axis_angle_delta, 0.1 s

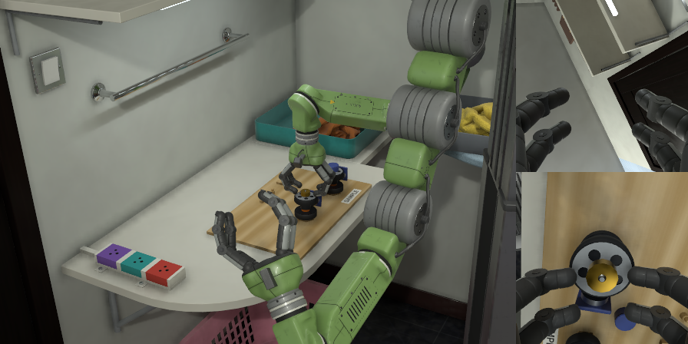R 362 -207 837, 1 1 -100, 98 -19 0, 41, tips 18 -28 131, 18 29 131, -18 28 131, -18 -28 130. L 409 450 1153, 43 -53 73, 89 11 -45, 61, tips 19 39 147, 18 -39 147, -18 -39 147, -18 39 147. Base. Camera 233 1407 1697, 14 -89 -44, -99 -14 -4

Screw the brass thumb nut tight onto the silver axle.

right position: 0.1 0.0 0.0; rotation: -0.01 0.01 1.00 2.5; gripper: 3.8; thumb: 0.0 0.2 0.0; index: 0.0 -0.3 0.0; middle: 0.0 -0.1 0.0; ring: 0.0 0.1 0.0
left position: 0.0 0.0 0.0; gripper: 6.2; thumb: 0.0 0.0 0.0; index: 0.0 0.0 0.0; middle: 0.0 -0.1 0.0; ring: 0.0 0.1 0.0
base: 0.0 0.0 0.0
